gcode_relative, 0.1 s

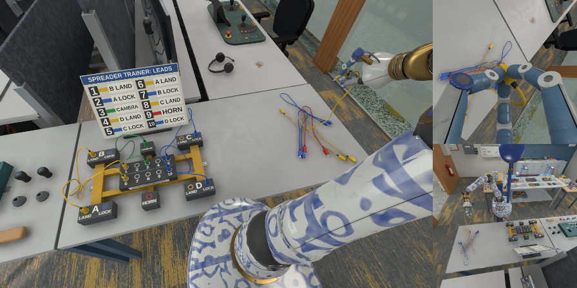R 429 -370 1209, 73 6 -68, 36 -88 31, 6, tips 0 -7 145, 12 5 146, -12 5 146. Base. Camera 10 134 1584, 56 -13 -81, -23 -97 0

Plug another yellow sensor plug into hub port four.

G91 G1 X-4.5 Y1.6 Z14.6 A-2.6 B-0.4 C2.7 S0.0
